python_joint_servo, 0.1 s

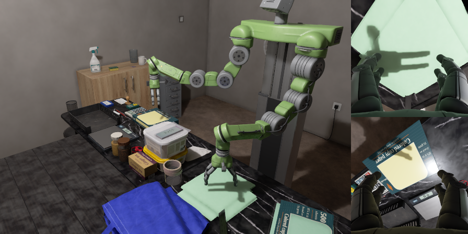R joints 57 24 49 38 122 145 7, 374 -652 197, 0 0 -100, 53 85 -1, 121, tips 18 -68 147, 18 68 147, -18 68 147, -18 -68 147. L joints -10 9 39 55 135 127 -79, 556 110 62, 0 0 -100, 72 -70 0, 118, tips 18 66 147, 18 -68 147, -18 -68 147, -18 68 147. Torso joints 672. Camera 1355 753 867, -58 -70 -43, -77 64 -1
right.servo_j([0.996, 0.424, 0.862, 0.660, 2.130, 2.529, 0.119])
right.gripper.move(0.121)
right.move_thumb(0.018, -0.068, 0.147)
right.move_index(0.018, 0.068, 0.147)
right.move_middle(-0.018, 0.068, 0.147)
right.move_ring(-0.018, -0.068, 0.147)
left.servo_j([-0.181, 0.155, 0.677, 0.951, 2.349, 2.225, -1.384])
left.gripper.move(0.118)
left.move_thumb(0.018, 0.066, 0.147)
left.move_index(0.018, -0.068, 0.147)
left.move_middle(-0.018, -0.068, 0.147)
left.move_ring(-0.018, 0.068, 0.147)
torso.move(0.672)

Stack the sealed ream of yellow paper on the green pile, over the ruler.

right.servo_j([1.004, 0.464, 0.817, 0.662, 2.133, 2.507, 0.173])
right.gripper.move(0.102)
right.move_thumb(0.018, -0.059, 0.147)
right.move_index(0.018, 0.057, 0.147)
right.move_middle(-0.018, 0.057, 0.147)
right.move_ring(-0.018, -0.057, 0.147)
left.servo_j([-0.230, 0.083, 0.723, 1.015, 2.317, 2.273, -1.330])
left.gripper.move(0.102)
left.move_thumb(0.018, 0.058, 0.146)
left.move_index(0.018, -0.058, 0.146)
left.move_middle(-0.018, -0.057, 0.146)
left.move_ring(-0.018, 0.058, 0.146)
